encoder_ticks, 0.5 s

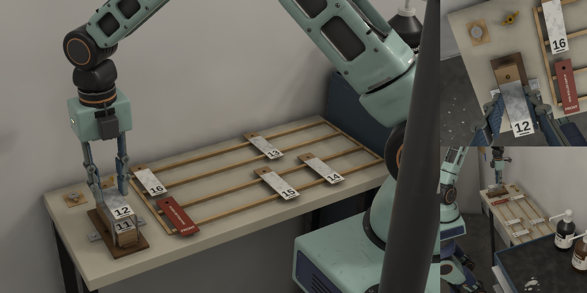R joints -36 39 1 92 -1 49 37, 465 319 93, 0 -1 -100, 0 -100 1, 35. Torso joints 396. Base. Camera -452 579 738, 76 -41 -51, -48 -88 -1
1641,2495,2057,3091,2038,2610,2471,35,396,0,0,2048

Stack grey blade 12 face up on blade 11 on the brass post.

1641,2509,2056,3095,2038,2592,2471,26,396,0,0,2048
